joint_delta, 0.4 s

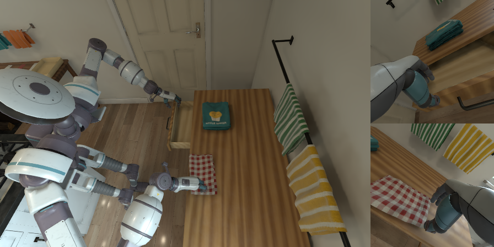R joints 91 52 -82 126 26 -74 76, 664 -121 868, 13 2 -99, 99 7 13, 62, tips 22 16 153, 30 99 155, 6 99 155. L joints 102 107 -114 126 17 -28 73, 450 556 792, 11 1 -99, -98 -14 -11, 52, tips 22 -21 154, 30 -94 155, 6 -94 154. Torso joints 437. Base. Camera 759 -404 1886, -15 57 -81, 99 9 -12

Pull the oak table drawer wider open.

R500500500500500500500499t500500500i500500500m500500500 L503500492496490504507500t500500500i500500500m500500500 B500500500
